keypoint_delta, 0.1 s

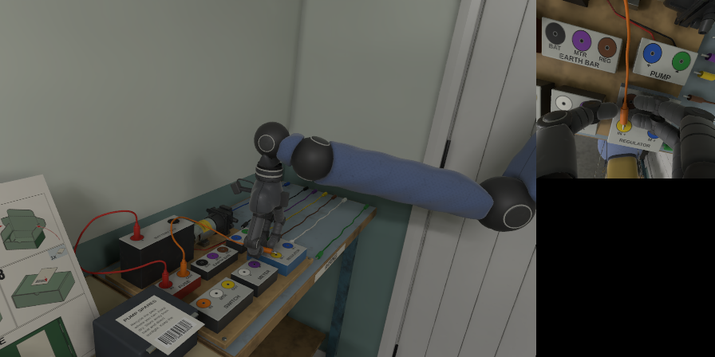R 22 438 748, 0 100 0, 37 0 93, 20, tips 0 -22 159, 15 21 160, -15 20 160. Base. Camera 1304, 3 33 94, 100 -8 0

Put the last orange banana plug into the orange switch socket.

R500505500498499497502499505t500501500i500500500m500500500 B500500500
